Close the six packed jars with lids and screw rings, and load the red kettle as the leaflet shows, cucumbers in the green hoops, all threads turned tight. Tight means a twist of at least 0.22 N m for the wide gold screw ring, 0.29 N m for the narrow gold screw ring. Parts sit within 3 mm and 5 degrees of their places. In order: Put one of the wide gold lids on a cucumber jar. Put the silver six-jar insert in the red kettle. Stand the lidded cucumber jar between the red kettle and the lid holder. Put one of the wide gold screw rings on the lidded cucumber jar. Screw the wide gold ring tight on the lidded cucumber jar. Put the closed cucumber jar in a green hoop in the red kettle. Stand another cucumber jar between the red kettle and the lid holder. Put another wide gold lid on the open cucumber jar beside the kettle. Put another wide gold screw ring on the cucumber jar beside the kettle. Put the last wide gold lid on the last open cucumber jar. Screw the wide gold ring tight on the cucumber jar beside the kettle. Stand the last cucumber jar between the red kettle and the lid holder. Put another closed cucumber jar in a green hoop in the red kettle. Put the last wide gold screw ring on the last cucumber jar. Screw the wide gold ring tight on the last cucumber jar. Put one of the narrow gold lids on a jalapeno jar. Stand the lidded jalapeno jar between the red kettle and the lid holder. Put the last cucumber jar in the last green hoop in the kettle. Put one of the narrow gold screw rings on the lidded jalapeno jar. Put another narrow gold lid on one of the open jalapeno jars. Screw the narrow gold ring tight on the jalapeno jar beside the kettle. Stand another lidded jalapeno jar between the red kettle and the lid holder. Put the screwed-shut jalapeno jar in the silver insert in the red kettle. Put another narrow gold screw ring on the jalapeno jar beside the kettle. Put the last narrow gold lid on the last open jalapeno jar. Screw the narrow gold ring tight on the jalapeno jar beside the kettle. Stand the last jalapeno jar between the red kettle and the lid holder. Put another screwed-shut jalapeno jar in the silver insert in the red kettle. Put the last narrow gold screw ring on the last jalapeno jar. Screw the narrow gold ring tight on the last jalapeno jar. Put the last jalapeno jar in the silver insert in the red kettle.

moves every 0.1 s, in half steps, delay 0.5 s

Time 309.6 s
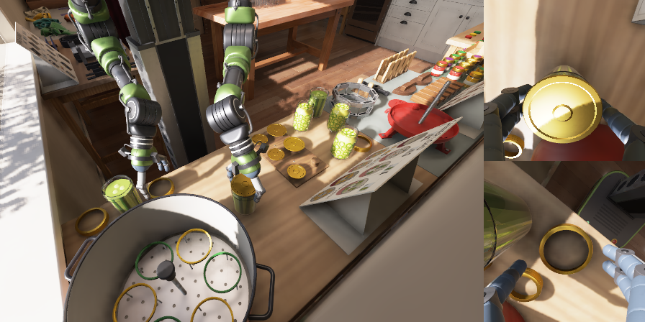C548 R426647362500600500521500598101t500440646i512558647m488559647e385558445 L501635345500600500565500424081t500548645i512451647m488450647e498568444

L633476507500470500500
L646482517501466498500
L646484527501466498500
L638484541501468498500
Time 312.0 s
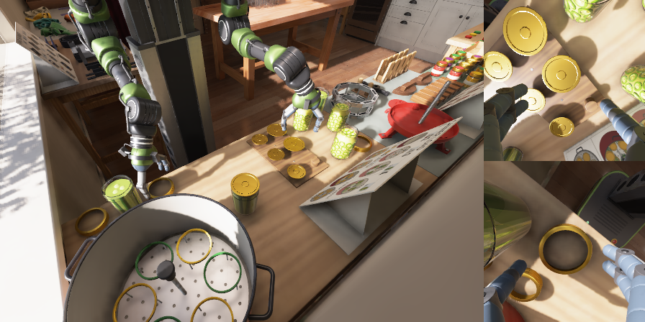C548 R426647362500600500521500598101t500440646i512558647m488559647e385558445 L551631410500600500598500481095t500557645i512444647m488445647e492571486

L499500502
hold
hold
hold
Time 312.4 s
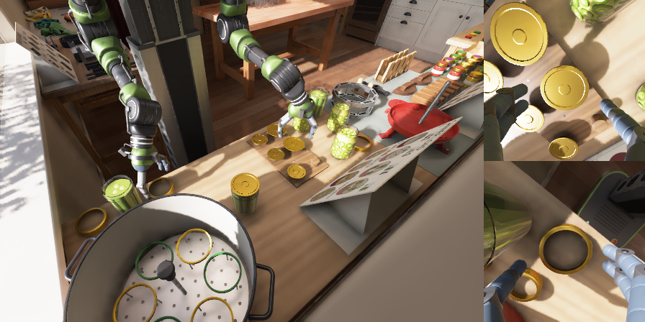C548 R426647362500600500521500598101t500440646i512558647m488559647e385558445 L550641412500600500598500483095t500557645i512444647m488445647e490570489

L500500497
hold
L500500497
hold
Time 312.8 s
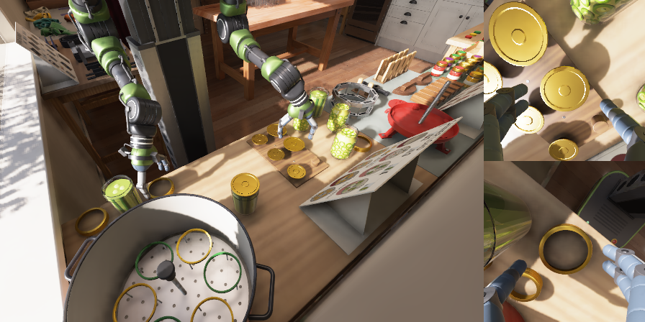C548 R426647362500600500521500598101t500440646i512558647m488559647e385558445 L550642413500600500598500483095t500557645i512444647m488445647e490570489

hold
R500516503
R501532506
R501544506
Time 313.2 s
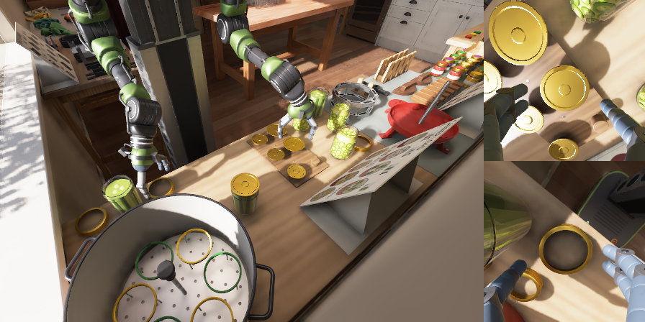C548 R426647362500600500521500598101t500440646i512558647m488559647e385558445 L550642412500600500598500483095t500557645i512444647m488445647e490570489

R500544503
R500536500
R500528500
hold
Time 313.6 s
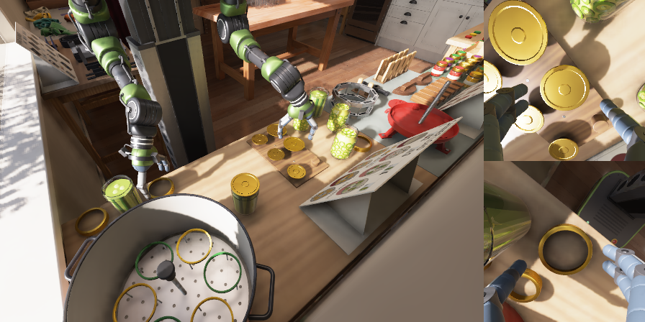C548 R426648362500600500521500598101t500440646i512558647m488559647e385558445 L550642412500600500598500483095t500557645i512444647m488445647e490570488

hold
hold
R500500500
hold
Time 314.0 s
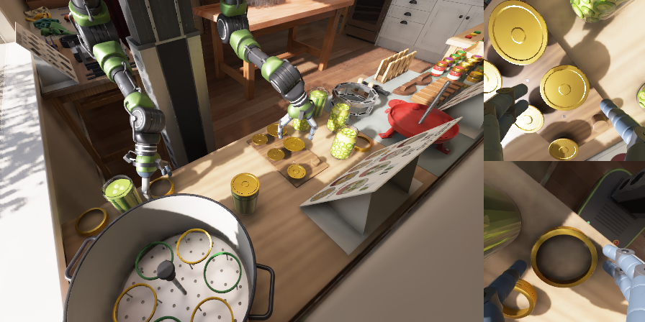C548 R426655363500600500521500598101t500440646i512558647m488559647e386559442 L550642412500600500598500483095t500557645i512444647m488445647e490570488

hold
hold
R500500500
R500502497
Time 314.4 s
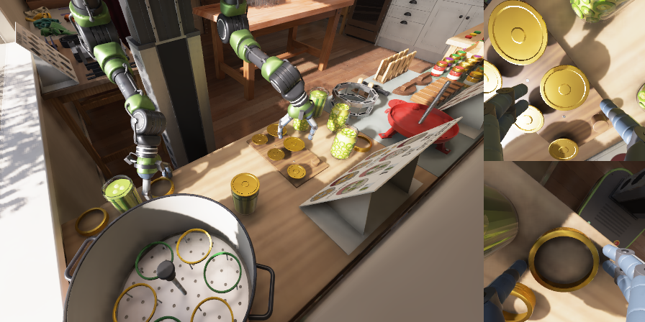C548 R426657363500600500521500598101t500440646i512558647m488559647e386560441 L550642412500600500598500483095t500557645i512444647m488445647e490570488

hold
hold
hold
Rt500504500i500497500m500496500
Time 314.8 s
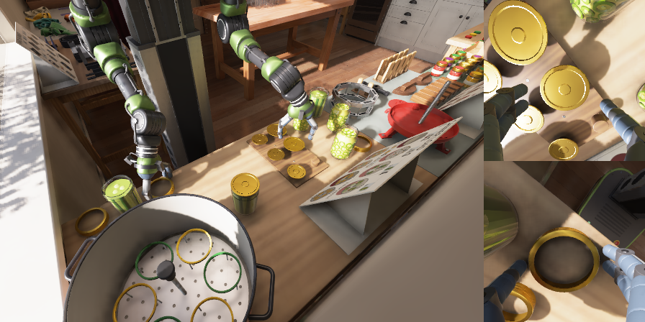C548 R426657363500600500521500598101t500440646i512558647m488559647e386560441 L550642412500600500598500483095t500557645i512444647m488445647e490570488

Rt500512500i500489500m500488500
Ri500489500
Rt500511500i500489500m500488500
Rt500505500i500498500m500496500
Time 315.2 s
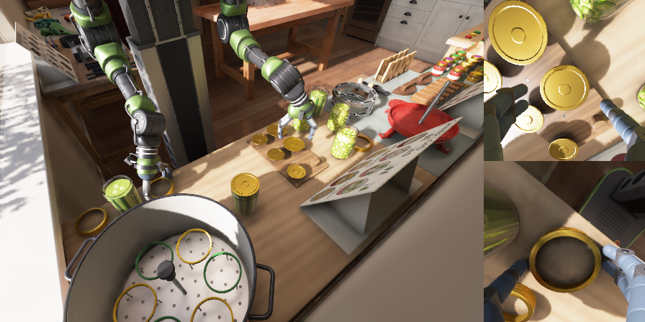C548 R426657362500600500521500598101t500440646i512558647m488559647e387560441 L550642412500600500598500483095t500557645i512444647m488445647e490570488

Rt500517499i500489500m500487500
Rt500530497i500479499m500478499
Rt500533496i500476499m500474499
Rt500534494i500472497m500471497
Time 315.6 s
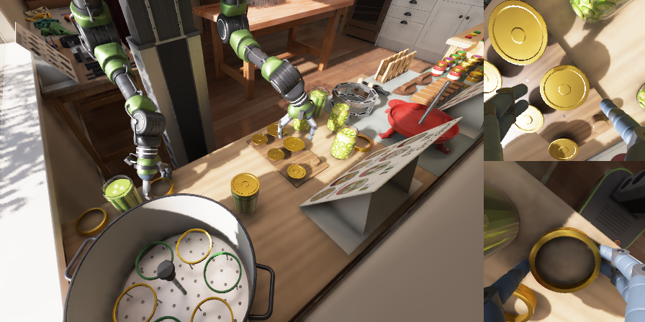C548 R426657362500600500521500598086t500448646i512551647m488551647e387560441 L550642412500600500598500483095t500557645i512444647m488445647e490570488

hold
Rm500470497
Rt500533495
R500496500
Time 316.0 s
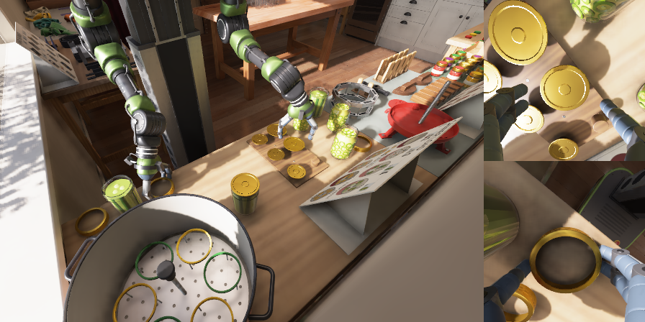C548 R426657362500600500521500598084t500450645i512551647m488551646e387560441 L550642412500600500598500483095t500557645i512444647m488445647e490570488

R500486500
R502468501
R510446500500494500500
R522424496500484500500
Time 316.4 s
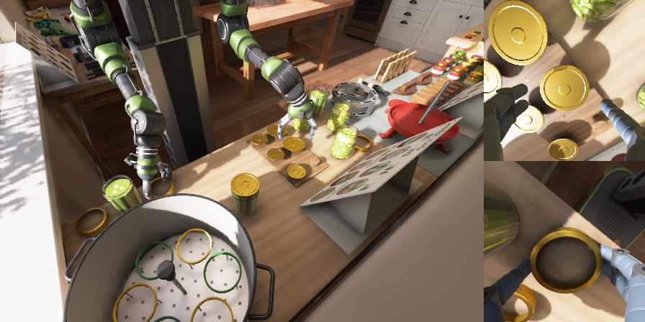C548 R426657362500600500521500598083t500451645i512551647m488551646e387560441 L550642412500600500598500483095t500557645i512444647m488445647e490570488

R549414491500468500500
R574412482500452500500
R602422478500440500500
R620430473502434501500
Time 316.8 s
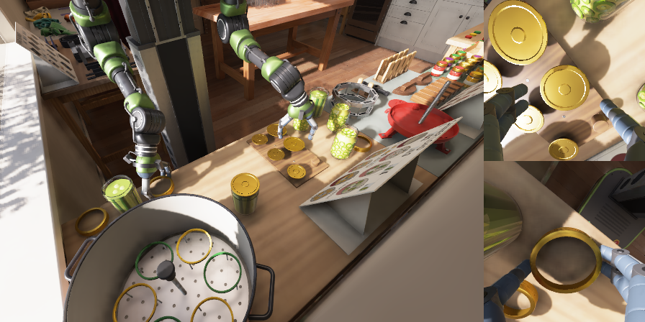C548 R427654362500600500521500598083t500451645i512551647m488551646e386559442 L550642412500600500598500483095t500557645i512444647m488445647e490570488

R633436470502432501500
R638436469501434498500
R641436469501438498500
R641434469501442498500
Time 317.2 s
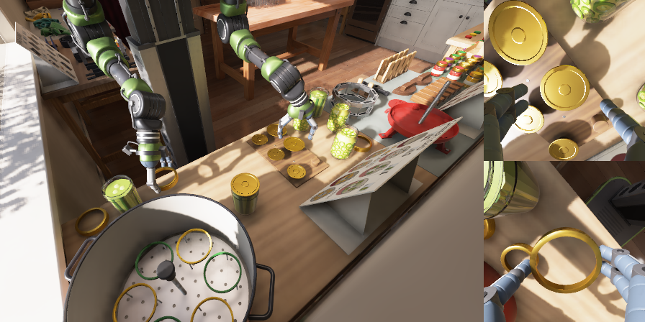C548 R436640360500600500501500600083t500451645i512551647m488551646e382558441 L550642412500600500598500483095t500557645i512444647m488445647e490570488

R641436469501448498500
R638438469501454498500
R631446472501462498500
R619462475501468498500
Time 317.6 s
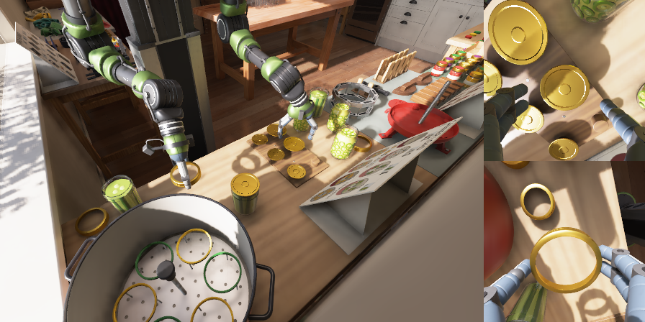C548 R458628355499600500462500593083t500451645i512551647m488551646e385564428 L550642412500600500598500483095t500557645i512444647m488445647e490570488

R596492480500478497500
R572522485500484497500
R543542492
R520546497
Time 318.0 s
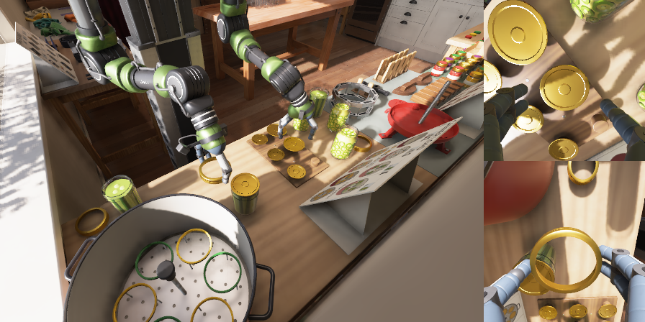C548 R483618349499600500436500577083t500451645i512551647m488551646e399570413 L550642412500600500598500483095t500557645i512444647m488445647e490570488

R504534501500498500500
hold
hold
hold
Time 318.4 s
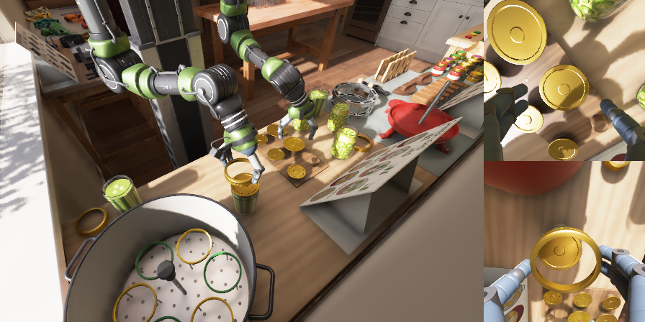C548 R499617346500600500426500567083t500451645i512551647m488551646e413572404 L550642412500600500598500483095t500557645i512444647m488445647e490570488

hold
R498512499
R500524497
R500530497
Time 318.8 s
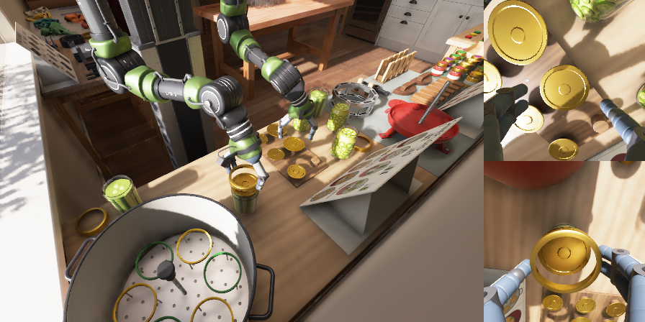C548 R501623345500600500425500566083t500451645i512551647m488551646e415572402 L550642412500600500598500483095t500557645i512444647m488445647e490570489

R500528500
R499522502
R499518502
hold
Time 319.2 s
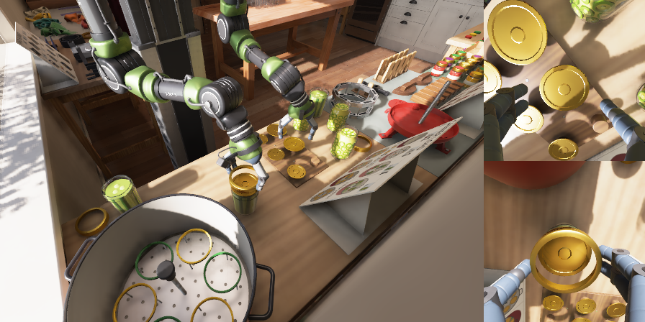C548 R501624345500600500425500566083t500451645i512551647m488551646e415572402 L550642412500600500598500483095t500557645i512444647m488445647e490570488

hold
hold
R496504502498508499500
R496508502498522499500
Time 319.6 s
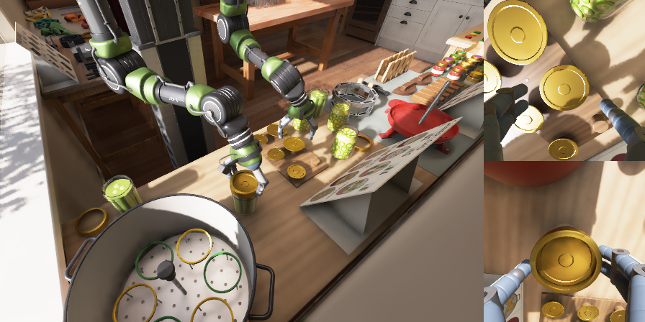C548 R501629345500600500425500566083t500451645i512551647m488551646e415572402 L550642412500600500598500483095t500557645i512444647m488445647e490570488

R495510504500556500500
R495512504500588500500
R495512504500614500500
R493512503498626499500
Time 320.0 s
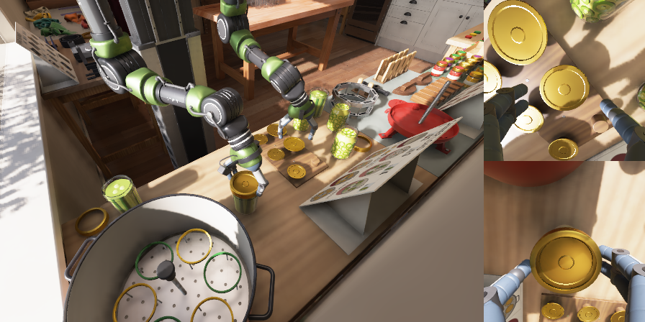C548 R501629345500600500425500566083t500451645i512551646m488551646e415572402 L550642412500600500598500483095t500557645i512444647m488445647e490570488

R495512504499630502500
R495512504499632502500
R496512502499632502500
R496512502499630502500
